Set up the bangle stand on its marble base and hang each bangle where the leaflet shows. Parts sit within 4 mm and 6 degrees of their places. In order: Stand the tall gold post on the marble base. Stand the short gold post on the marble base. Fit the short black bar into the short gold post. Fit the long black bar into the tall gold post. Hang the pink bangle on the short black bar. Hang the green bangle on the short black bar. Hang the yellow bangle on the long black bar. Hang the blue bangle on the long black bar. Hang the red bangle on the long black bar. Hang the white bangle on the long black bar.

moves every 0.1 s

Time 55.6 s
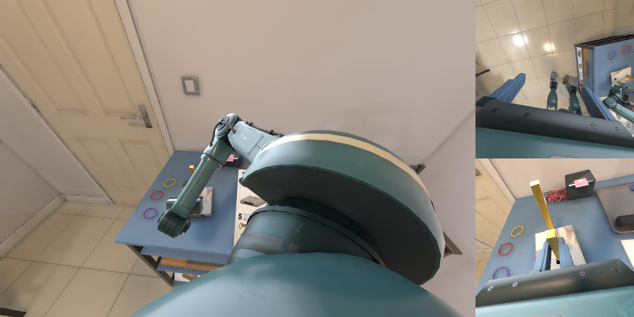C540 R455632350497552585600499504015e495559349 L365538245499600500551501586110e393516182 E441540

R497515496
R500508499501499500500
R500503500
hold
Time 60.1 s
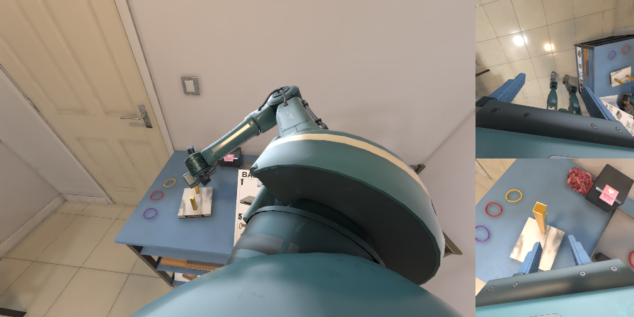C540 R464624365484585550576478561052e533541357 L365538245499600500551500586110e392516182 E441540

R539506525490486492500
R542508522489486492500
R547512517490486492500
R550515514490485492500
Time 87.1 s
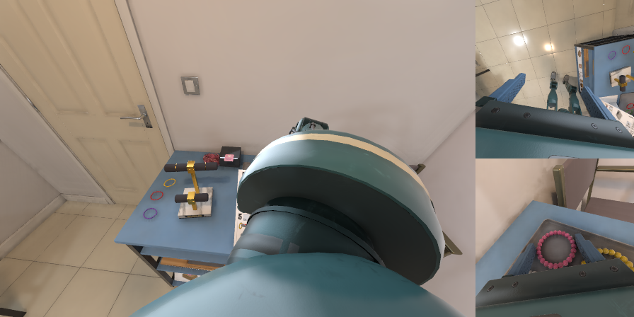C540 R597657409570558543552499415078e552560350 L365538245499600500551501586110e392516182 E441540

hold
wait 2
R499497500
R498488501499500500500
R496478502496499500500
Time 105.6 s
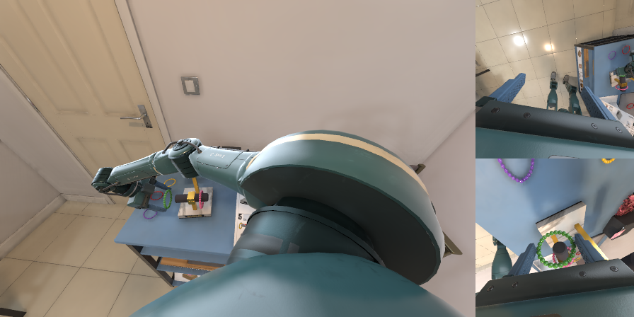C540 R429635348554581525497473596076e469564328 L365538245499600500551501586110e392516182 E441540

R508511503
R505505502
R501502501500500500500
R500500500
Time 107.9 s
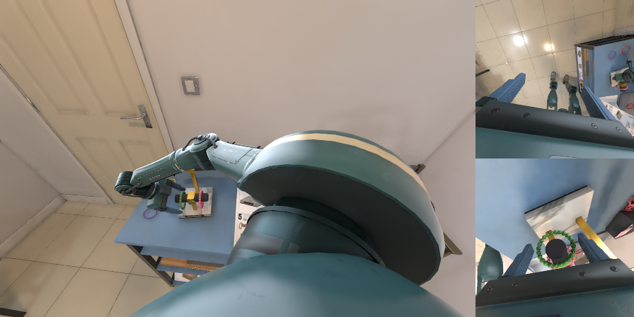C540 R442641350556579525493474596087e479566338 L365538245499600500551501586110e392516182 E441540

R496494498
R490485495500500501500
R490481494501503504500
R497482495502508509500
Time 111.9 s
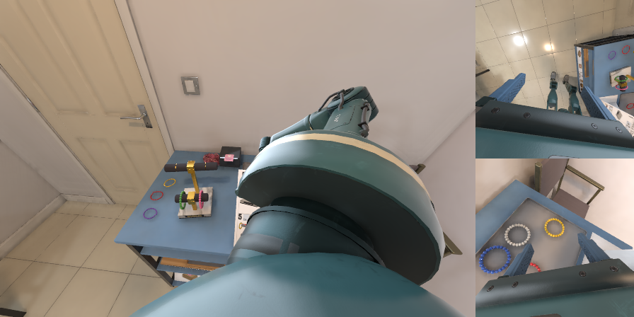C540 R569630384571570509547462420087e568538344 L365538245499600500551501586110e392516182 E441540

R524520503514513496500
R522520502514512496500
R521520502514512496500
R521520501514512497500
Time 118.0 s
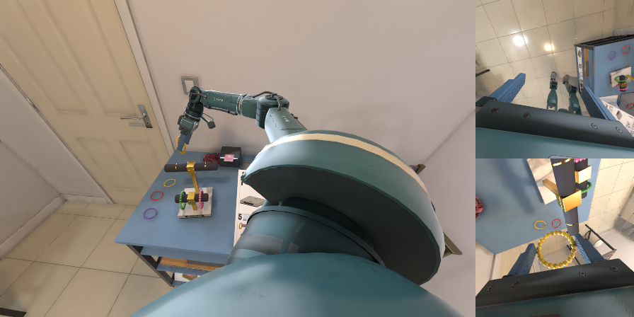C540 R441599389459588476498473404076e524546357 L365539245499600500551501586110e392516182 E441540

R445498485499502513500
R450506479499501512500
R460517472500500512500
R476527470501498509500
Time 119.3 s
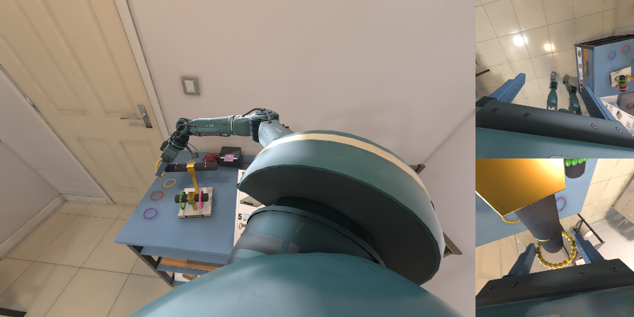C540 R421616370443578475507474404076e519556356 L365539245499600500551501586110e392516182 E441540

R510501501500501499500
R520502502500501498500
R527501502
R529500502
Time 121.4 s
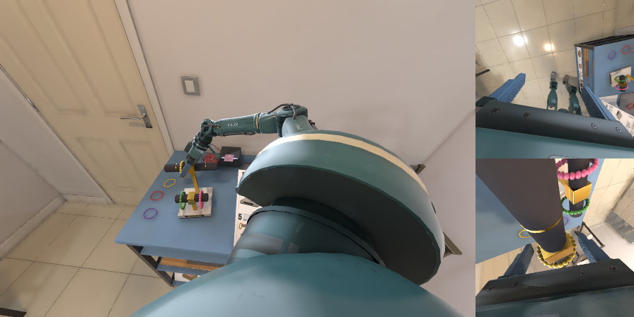C540 R443618371445579475505473404087e539553355 L365539245499600500551501586110e392516182 E441540

R511484505
R521479506502498496500
R531481504504495490500
R538487502505493485500
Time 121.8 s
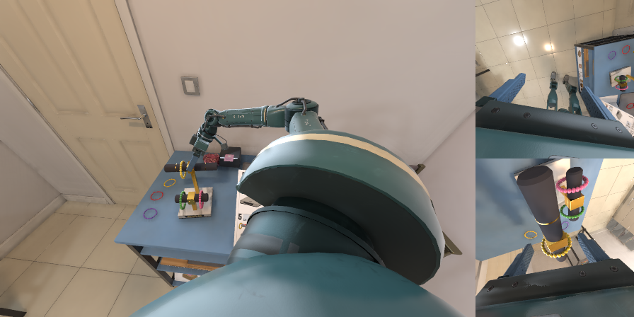C540 R454610373453585476508477403087e544548355 L365539245499600500551501586110e392516182 E441540

R543492501506492484500
R546498501506491484500
R549502503506491484500
R550506505507491484500
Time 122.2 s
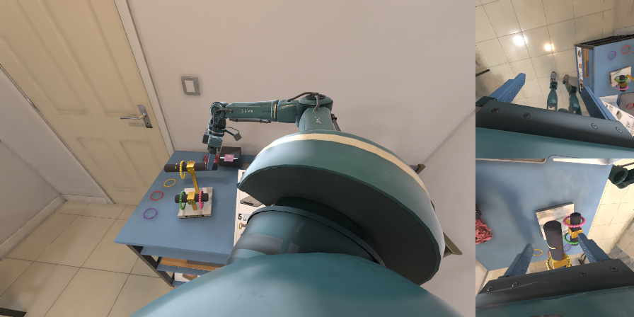C540 R473609374477595480515483403087e551545353 L365539245499600500551501586110e392516182 E441540

R550509507507491485500
R549512510507491485500
R548514513508491485500
R546516515508491485500
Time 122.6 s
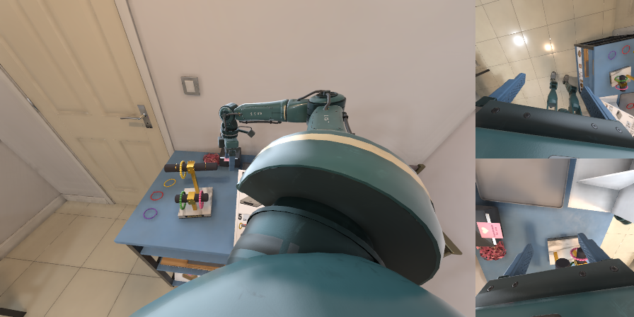C540 R494614379500599489525490404087e557542350 L365539245499600500551501586110e392516182 E441540

R545517516508491485500
R543518518508491486500
R541519520509491486500
R540520521509491486500
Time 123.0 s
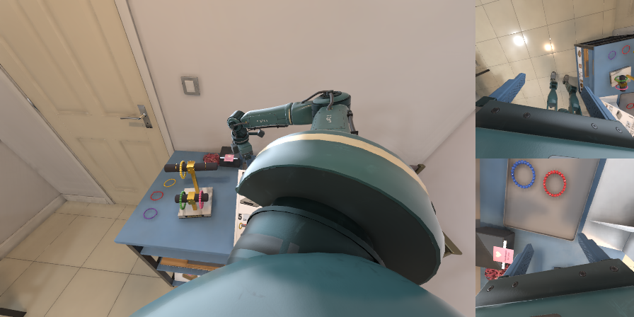C540 R512622387521598503536495407087e560542349 L365539245499600500551501586110e392516182 E441540

R538520521509491486500
R536520522510491487500
R534520522510491487500
R532520521510491487500
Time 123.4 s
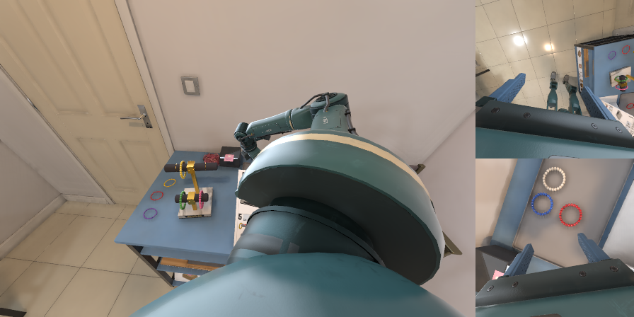C540 R527631396538590520548499412087e560543349 L365539245499600500551501586110e392516182 E441540

R530521521510492486500
R529521521510492486500
R527521521510492487500
R525521519511491487500
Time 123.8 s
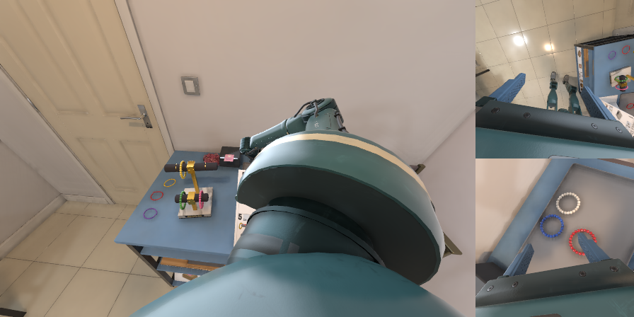C540 R539639405551577537558501419087e556547350 L365539245499600500551501586110e392516182 E441540

R522521518511491487500e484514506
R520521517510492487500e482516505
R517519517510493489500
R514519512507495491500
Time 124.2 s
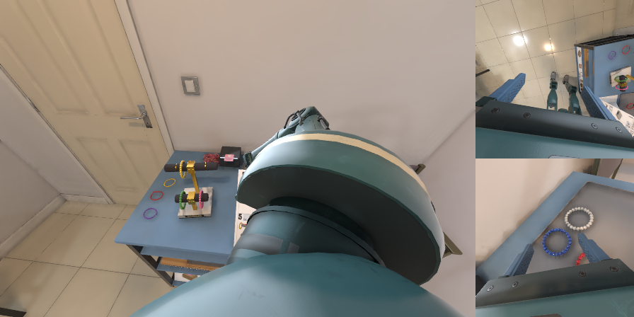C540 R548648412558561553567500426087e550553352 L365538245499600500551501586110e392516182 E441540

R510516509505497495500
R506512505502498498500
R503506502501499499500
R501502501
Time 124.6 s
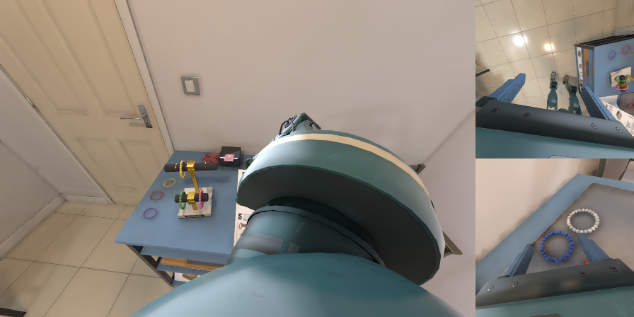C540 R550652414559557557569500428087e546558352 L365538245499600500551501586110e392516182 E441540

hold
hold
hold
R504507503499500500497
R507514507
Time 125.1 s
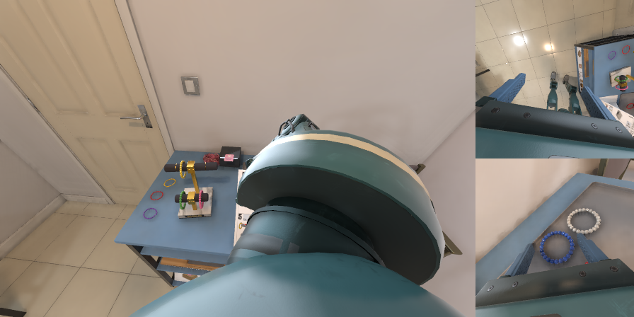C540 R551654415559558556569500428084e545559352 L365538245499600500551501586110e392516183 E441540

R507515506
R504510504
R502505501
hold
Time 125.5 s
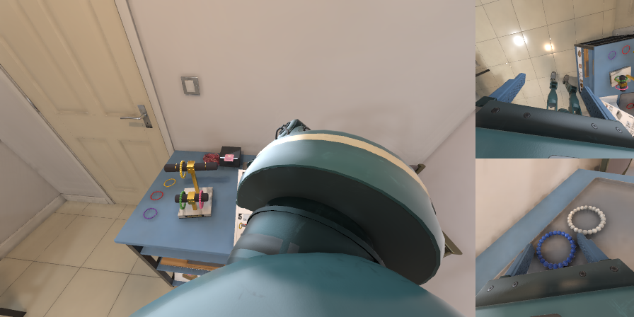C540 R553657416559558556569500428084e543563352 L365538245499600500551501586110e392516182 E441540

hold
hold
R499501501500500500483
hold
hold
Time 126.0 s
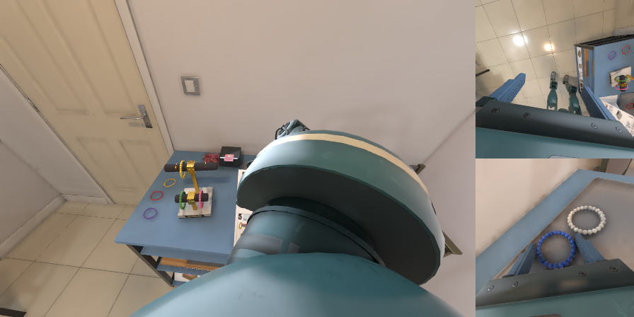C540 R552657417560557556569499428077e542563352 L365538245499600500551501586110e392516183 E441540

R500501500
hold
R500500500
R500498500500500501500
R499488499499500502500
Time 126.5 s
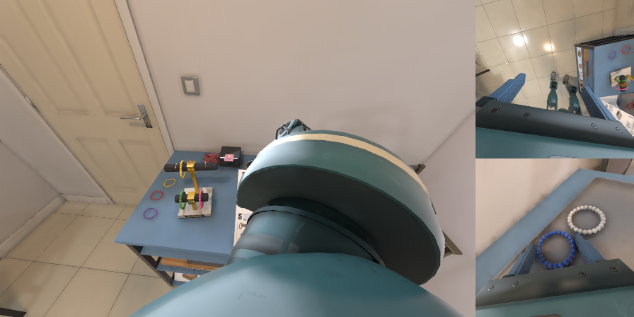C540 R552657416559558556569500428076e543563352 L365538245499600500551501586110e392516182 E441540

R498478498498501503500
R494477494496504508500
R488484491494505513500
R483487489493506516500
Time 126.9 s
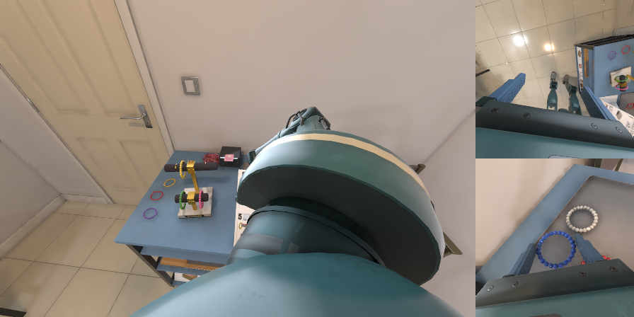C540 R548649413553569549565504424076e550554352 L365538245499600500551501586110e392516182 E441540

R481487487493506516500
R478486485493506516500
R476487483493506516500
R473486482492506517500
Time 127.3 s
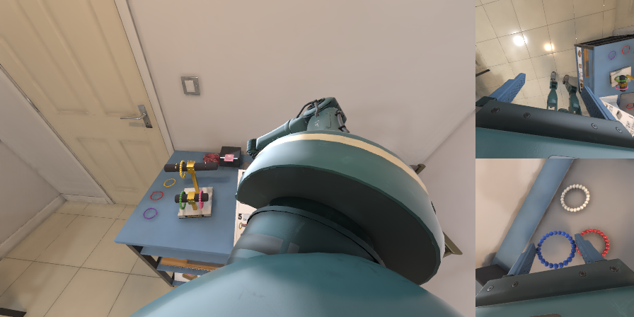C540 R539643407539584537556511418076e557546350 L365538245499600500551501586110e392516182 E441540

R473486482492506517500
R472485482492506516500
R472485481493506516500
R471484481493506516500
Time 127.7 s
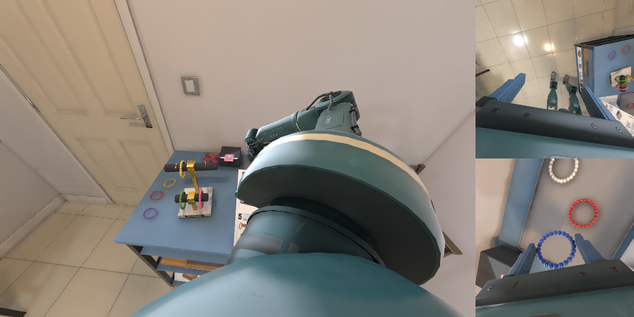C540 R528637400522594526547513413076e563541347 L365538245499600500551501586110e392516182 E441540

R471484481492506516500
R470483482492506517500
R471482482493506517500
R471482482493506516500
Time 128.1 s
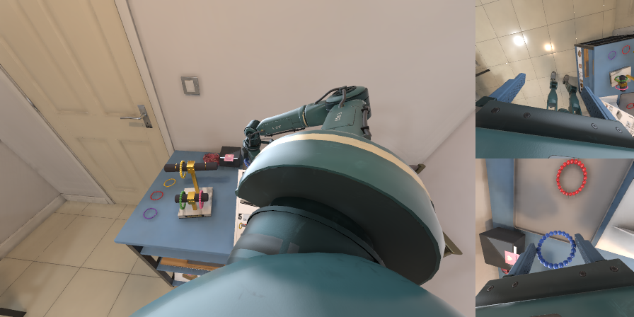C540 R514629391498599514534514407076e567538345 L365538245499600500551501586110e392516182 E441540

R471482481492506516500e510497494
R470482482492506516500e509500494
R471481482493506517500
R472482482493506516500
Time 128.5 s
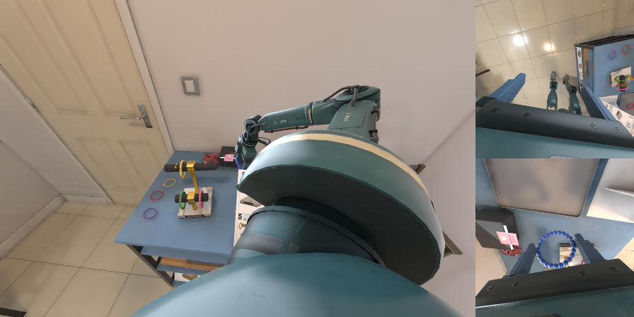C540 R502621383475597505522510403076e571537342 L365538245499600500551501586110e392516182 E441540

R473482483493506516500
R473484484493506517500
R475486486493506517500
R478489488493505515500
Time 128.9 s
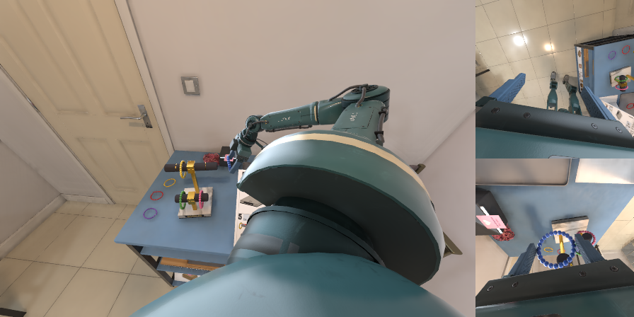C540 R491615377453588498511504401076e573536340 L365538245499600500551501586110e392516182 E441540

R481493490494505513500
R485499494496504509500
R489504497498502505500
R493505499499500502500
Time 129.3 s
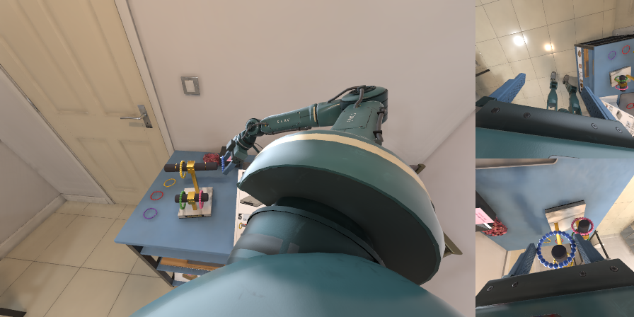C540 R485615374443582496507500400076e573536340 L365538245499600500551501586110e392516182 E441540

hold
hold
R500500500
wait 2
R491502498500501501500
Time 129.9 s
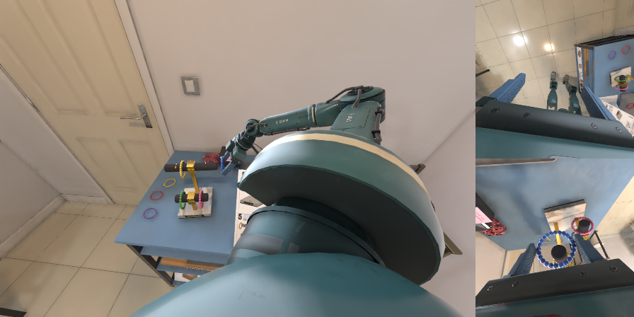C540 R485615374443582496507500400076e572537341 L365538245499600500551501586110e392516182 E441540

R481503496
R473502496
R471500498
R471500498500501500500
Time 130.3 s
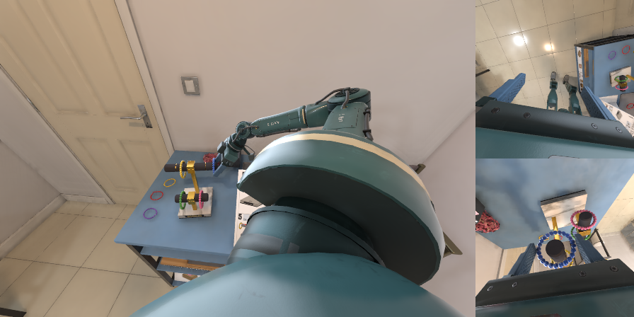C540 R475616373442582496506500400076e567539345 L365538245499600500551501586110e392516182 E441540

R471500498
R474501498
R479501499
R487503500
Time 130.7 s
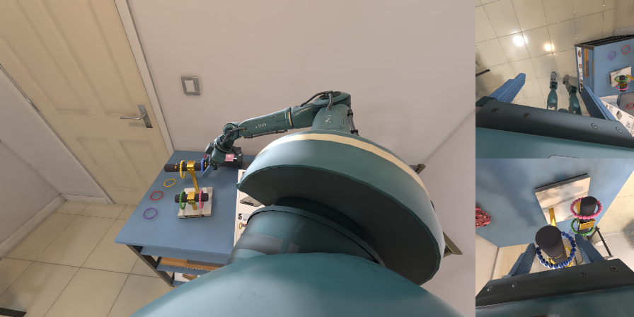C540 R465616372442582497505500400076e560542349 L365538245499600500551501586110e392516182 E441540

R493506500
hold
R499502499
hold
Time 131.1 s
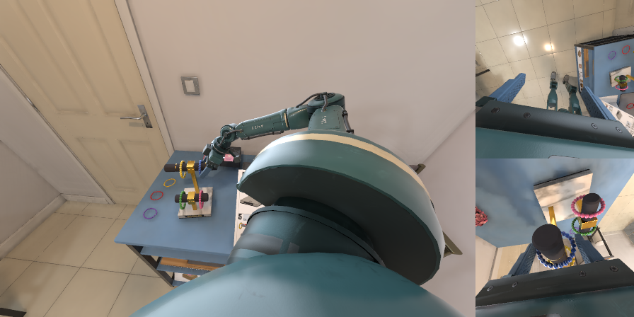C540 R462618372442582497505500400076e558543350 L365538245499600500551501586110e392516182 E441540

hold
R500500500
R500500500500500500511
hold
hold
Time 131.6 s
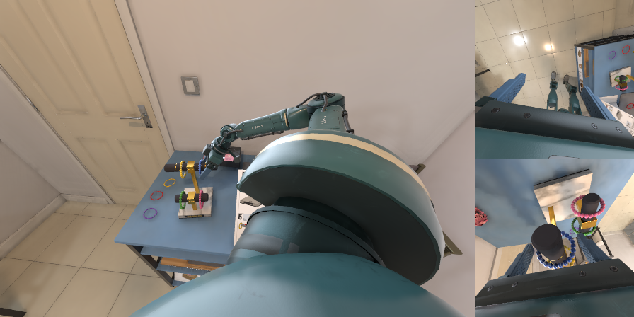C540 R462618372442582497505500400087e558543350 L365538245499600500551501586110e392516182 E441540

hold
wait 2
R502497500
R509488501
R516479501500500498500
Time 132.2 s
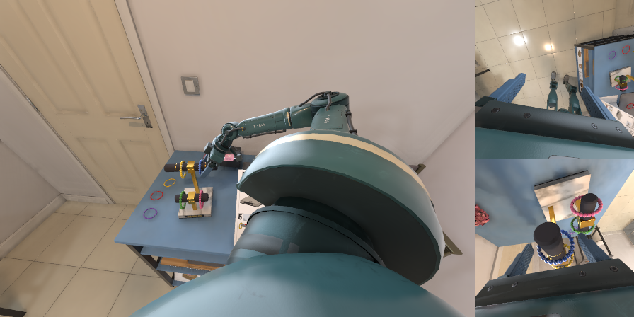C540 R464616372442582497505500400087e559542349 L365538245499600500551501586110e392516182 E441540

R524478503500500491500
R529481504501500484500
R531488506501500481500
R532494506501500480500
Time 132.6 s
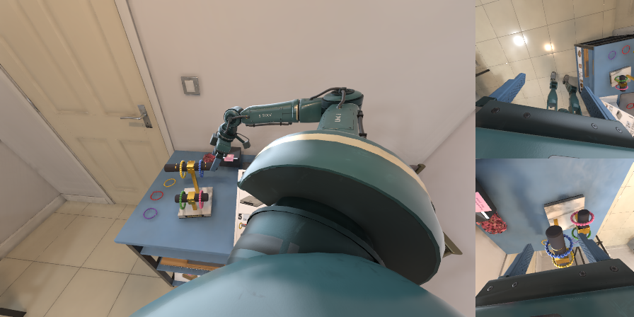C540 R476608374461592498505500400087e564540347 L365538245499600500551501586110e392516182 E441540

R535501507500500480500
R536506508500501480500
R537510509501501480500
R537513509501500480500
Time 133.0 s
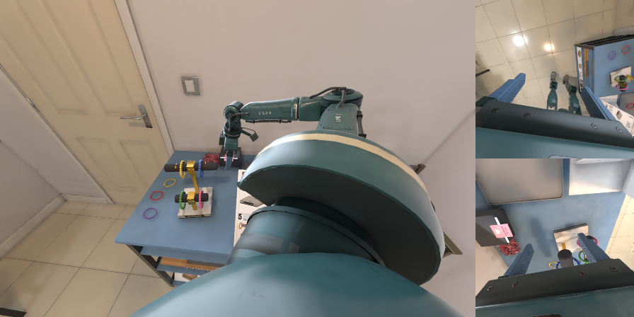C540 R490610377485599499504499400087e564539347 L365538245499600500551501586110e392516182 E441540

R538516509501500480500
R538518510501500480500
R539521510501500480500
R538522510501500480500
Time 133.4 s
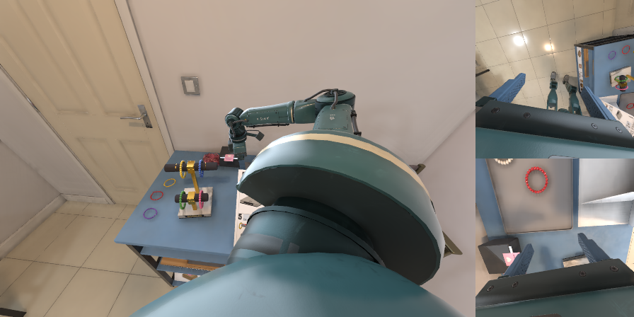C540 R508618382518598500504499400087e561541348 L365538245499600500551501586110e392516182 E441540

R538524509501501480500
R537525509501501481500
R535526509500500481500
R534527508500500480500
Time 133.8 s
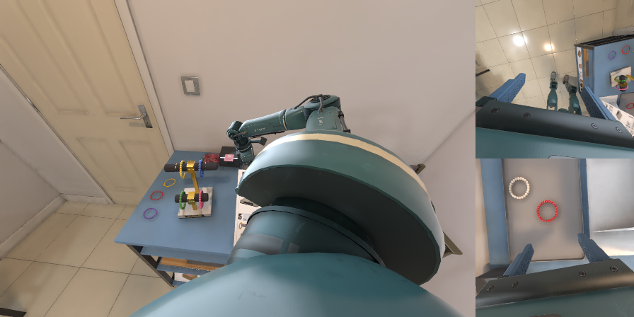C540 R523629386545590500503499400087e556544351 L365538245499600500551501586110e392516182 E441540

R532527507501500480500e479513508
R531528507501500481500
R529527507501500481500
R528529504501500481500
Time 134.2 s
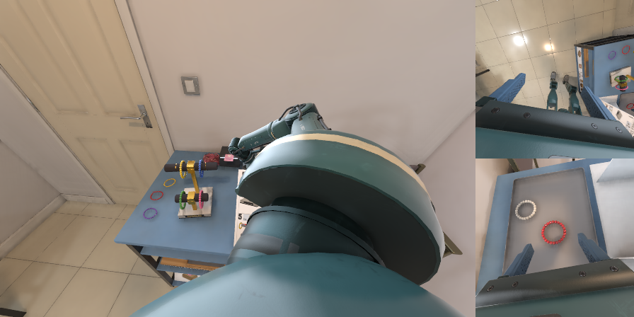C540 R537641388568573501503499400087e546551354 L365538245499600500551501586110e392516182 E441540

R524528503501500482500
R522526502501500484500
R517521501501500489500
R512516500501500495500
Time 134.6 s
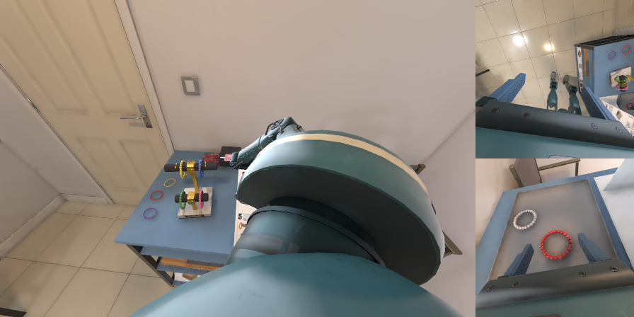C540 R545651389581558502502500400087e536562353 L365538245499600500551501586110e392516182 E441540

R506509500500500498500
R503504500
hold
hold
R499500500
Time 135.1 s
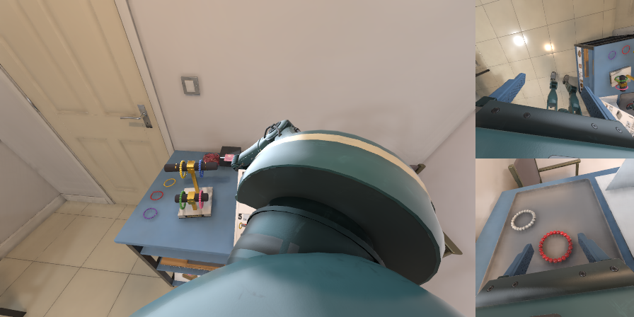C540 R546652389582557502502499400087e534564353 L365538245499600500551501586110e392516182 E441540

hold
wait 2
R504504501
R507509503501499500500
R508510502
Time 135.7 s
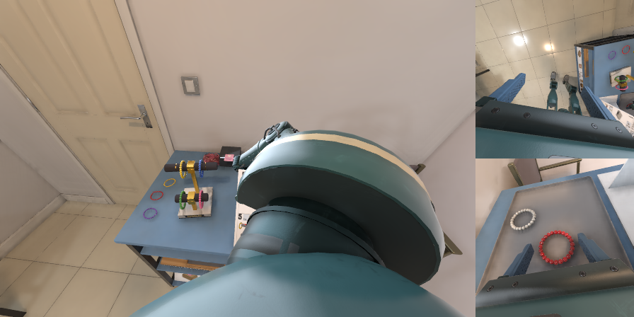C540 R548654390582557502503500400087e534565353 L365538245499600500551501586110e392516182 E441540

R507509501
R505507500
R502505500
R501503500
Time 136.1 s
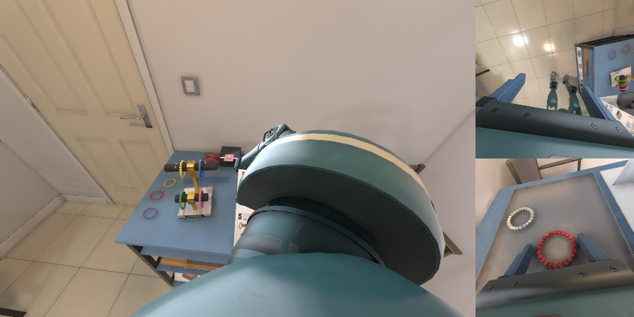C540 R550657390582557503503500400087e534567352 L365538245499600500551501586110e392516182 E441540

hold
R500501500500500501500
hold
R500501500500500500480
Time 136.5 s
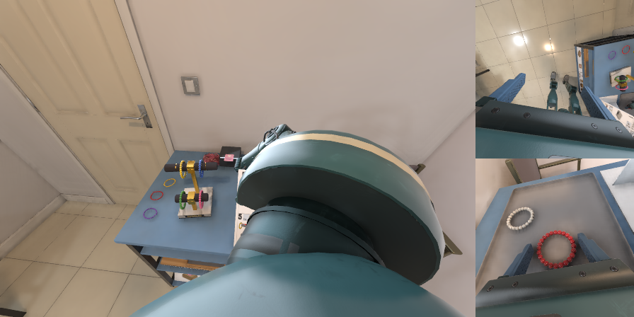C540 R550657390582558503503500400086e534567352 L365538245499600500551501586110e392516183 E441540

R500501500500500500500
hold
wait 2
R500500500
R500498500500500500490
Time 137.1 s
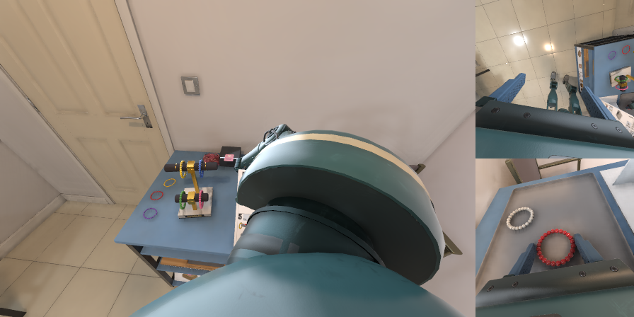C540 R550657390582557503503500400075e534567352 L365538245499600500551501586110e392516183 E441540

R500486501500500501500
R499471501500500502500
R493460500498501508500
R486455499496503513500
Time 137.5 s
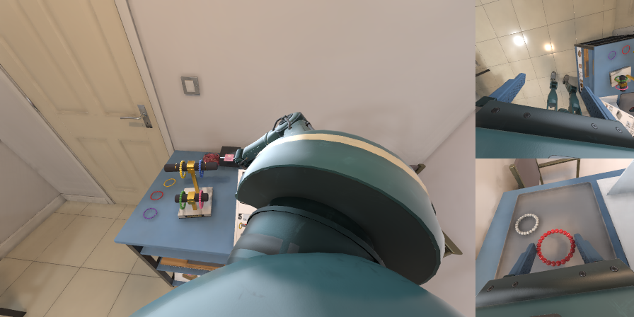C540 R548647390579562502503499400075e541558353 L365538245499600500551501586110e392516182 E441540

R478454500495504517500
R470457500495503518500
R463460499495503518500
R458462498495503518500
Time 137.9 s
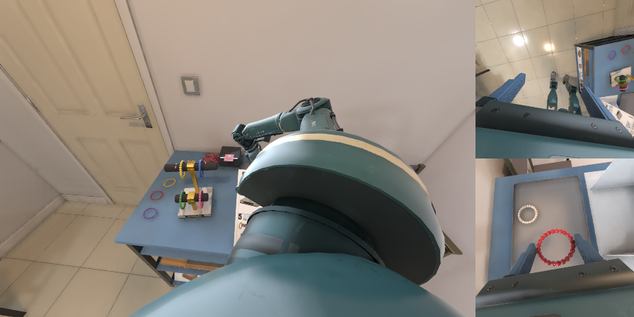C540 R534627390557582493499492400075e552547352 L365538245499600500551501586110e392516183 E441540

R454465498496503517500
R451468499496503516500
R449471498496503516500
R448472498497503516500
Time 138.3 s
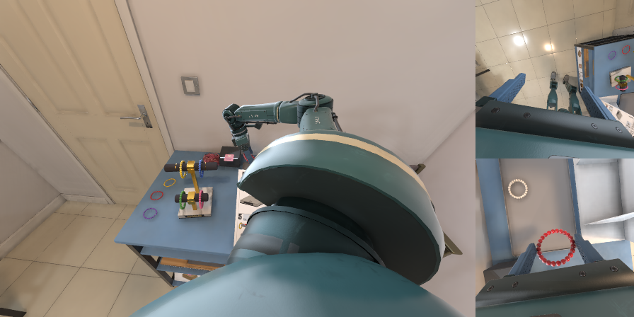C540 R513614389536592486497486401075e552545352 L365538245499600500551501586110e392516182 E441540

R446474497497503515500
R445476497497502515500
R444478497497502515500e480497506
R444480496498503515500
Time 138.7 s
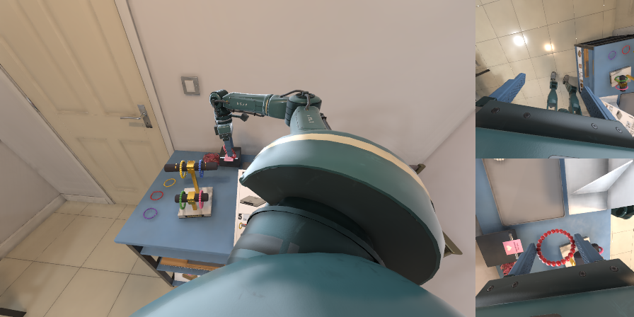C540 R493605388517597482497482402075e544544355 L365538245499600500551501586110e392516182 E441540

R443482495498503515500
R442484495498502515500
R441485495498502516500
R441487494498503517500
